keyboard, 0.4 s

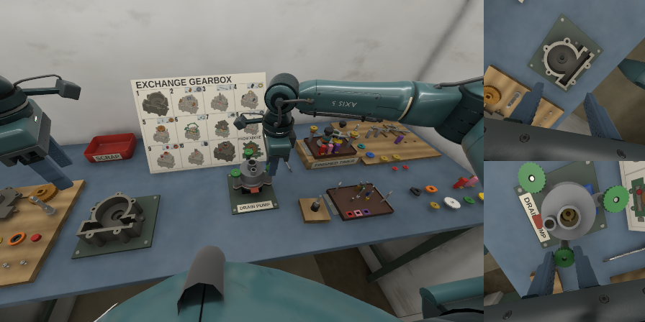R 80 374 356, 0 100 0, -4 0 100, 26. L -340 266 242, 0 100 1, 55 0 -83, 58. Base. Head -9 45. Camera 1353, 0 70 71, 100 0 0

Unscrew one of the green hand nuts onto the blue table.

R> f1 q51 x26
